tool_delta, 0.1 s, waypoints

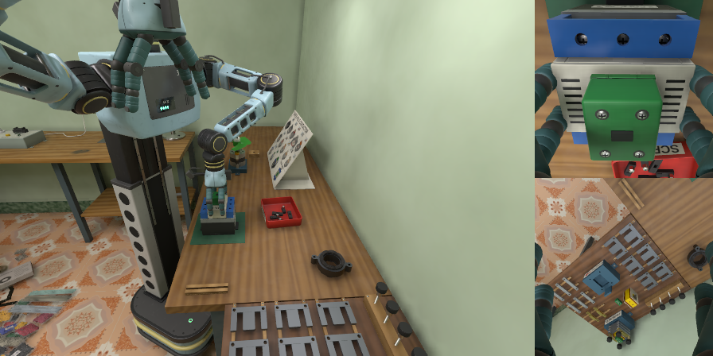R -163 75 411, 0 100 0, 58 0 81, 112, tips 19 -66 131, 19 66 131, -19 66 132, -19 -66 131. L -154 478 691, 1 100 -1, -7 1 100, 82, tips 18 49 131, 19 -50 131, -19 -50 132, -19 49 132. Base. Camera 582, 1 48 88, 100 -3 0

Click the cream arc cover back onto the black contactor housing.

R500500500499500499500t500500500r500502500 L500500513499500501486t500458492i500564479m500563480r500439481 B500499500
